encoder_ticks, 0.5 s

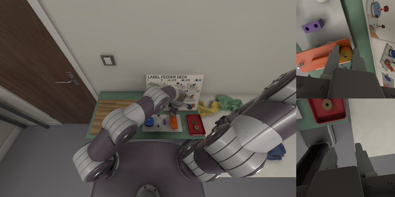R joints 53 4 32 122 0 22 -53, 224 -405 1045, 1 0 -100, 1 -100 0, 39. L joints -47 57 23 55 0 44 109, 407 -190 925, 0 0 -100, 88 -48 0, 25. Torso joints 815. Base. Head 0 55. Camera 13 -3 1680, 57 0 -82, 0 -100 0
2648,2093,2409,3432,2052,2301,1440,39,1508,2697,2313,2673,2047,2553,3285,25,815,0,0,2048,2048,2674

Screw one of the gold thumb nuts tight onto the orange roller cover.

2648,2093,2409,3432,2052,2301,1440,39,1508,2694,2314,2677,2046,2547,2645,0,815,0,0,2048,2049,2674
